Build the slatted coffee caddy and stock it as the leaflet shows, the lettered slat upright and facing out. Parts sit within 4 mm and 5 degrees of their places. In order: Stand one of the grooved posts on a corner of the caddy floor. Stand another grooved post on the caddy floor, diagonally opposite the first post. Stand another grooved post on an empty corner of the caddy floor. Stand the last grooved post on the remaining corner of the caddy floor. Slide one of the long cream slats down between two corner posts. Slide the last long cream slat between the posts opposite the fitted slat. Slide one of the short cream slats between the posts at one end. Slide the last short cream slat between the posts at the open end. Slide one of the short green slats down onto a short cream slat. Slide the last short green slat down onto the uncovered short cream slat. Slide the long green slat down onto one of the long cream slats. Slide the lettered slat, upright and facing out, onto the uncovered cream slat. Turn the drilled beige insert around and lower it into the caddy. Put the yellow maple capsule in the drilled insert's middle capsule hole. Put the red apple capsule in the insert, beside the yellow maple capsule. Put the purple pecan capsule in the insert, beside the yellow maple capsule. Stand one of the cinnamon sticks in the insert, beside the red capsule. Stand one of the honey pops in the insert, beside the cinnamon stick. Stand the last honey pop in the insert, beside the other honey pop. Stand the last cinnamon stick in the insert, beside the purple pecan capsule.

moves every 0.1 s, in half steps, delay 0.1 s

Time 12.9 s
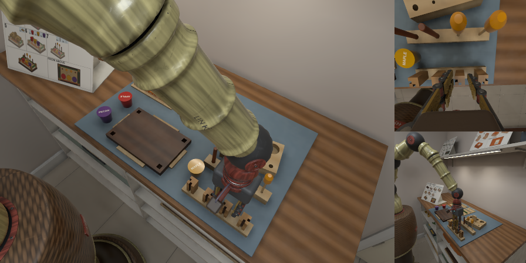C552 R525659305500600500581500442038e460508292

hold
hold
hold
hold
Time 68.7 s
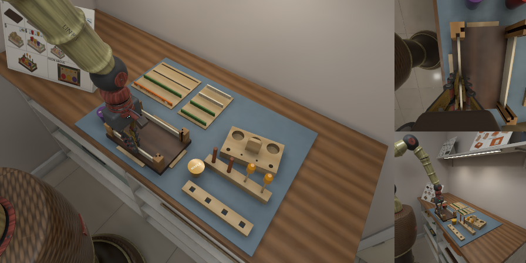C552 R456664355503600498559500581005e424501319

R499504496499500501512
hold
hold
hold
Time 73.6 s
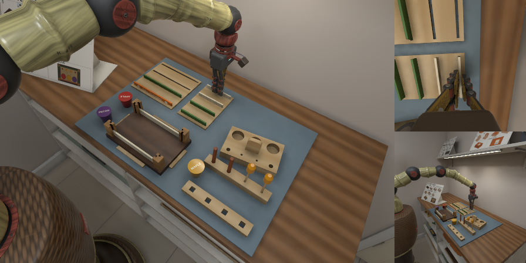C552 R527669426500600499559501581005e461554355

hold
R499494496
R499488496
R499476496
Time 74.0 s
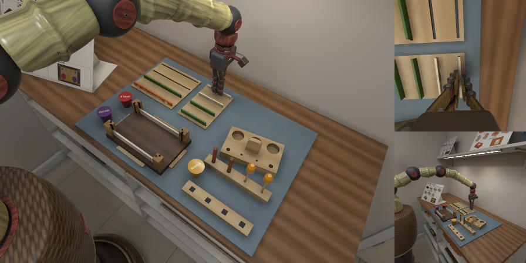C552 R527668426500600499559501581005e461554355

R493452495501502501500
R485428489501508501500
R463414477500520500500
R437420465500532500500
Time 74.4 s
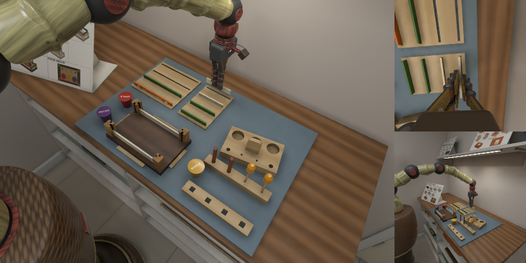C552 R525658425500600500563500578005e460547353

R413442454500544500500
R398468446499554501500
R392488441497558503500
R389496441497560503500
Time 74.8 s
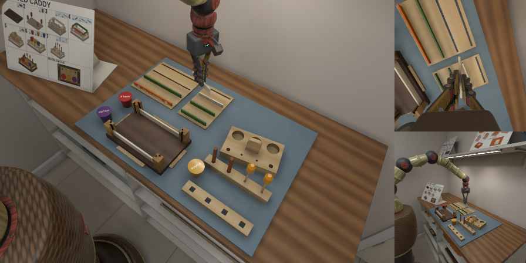C552 R506647415501600501586499552005e448525346

R387498439500562503500
R387496439500562503500
R386496438500560503500
R386498438497560503500
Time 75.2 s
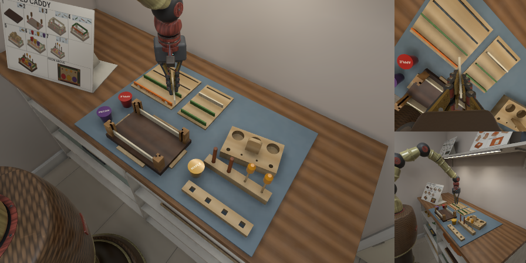C552 R481647403501600501600499508005e435511338

R387498439497562503500
R389498441500560503500
R396496443500556503500
R405496448500550503500
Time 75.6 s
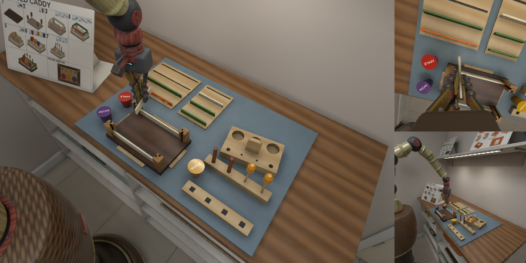C552 R457647390501600500593499464005e422501329

R430496463500538503500
R455500476499526501500
R478500487499514501500
hold
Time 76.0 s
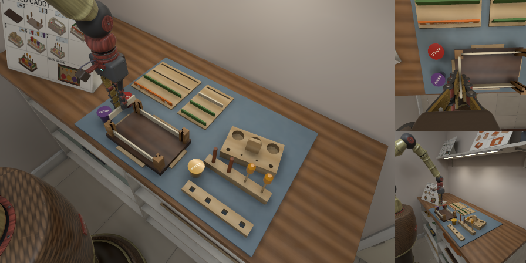C552 R444647383501600500581499441005e414497324

R499500496
hold
hold
R499496499
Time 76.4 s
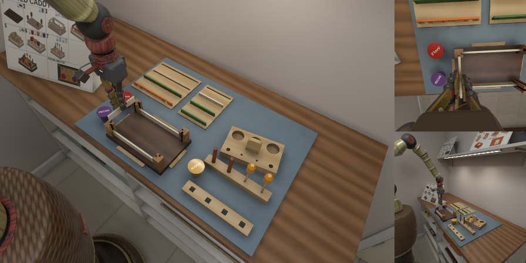C552 R444648383500600500581500441005e413497324

hold
hold
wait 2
R500504497
R500512497
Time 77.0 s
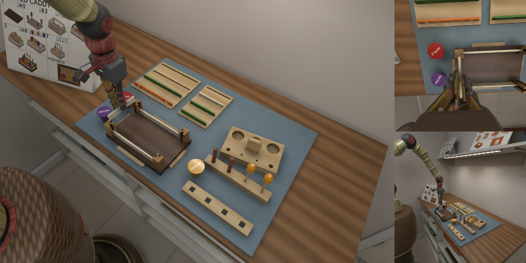C552 R444648383500600500581500441005e413497324

R500512497
R499508499
R497508497
R499510496
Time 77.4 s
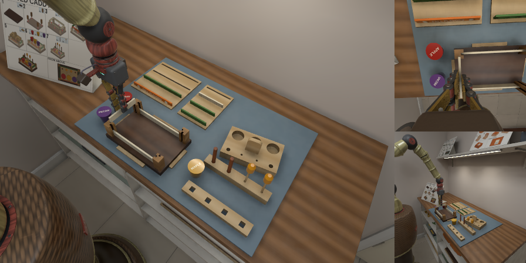C552 R444651383500600500581500441005e414498325

hold
hold
hold
hold
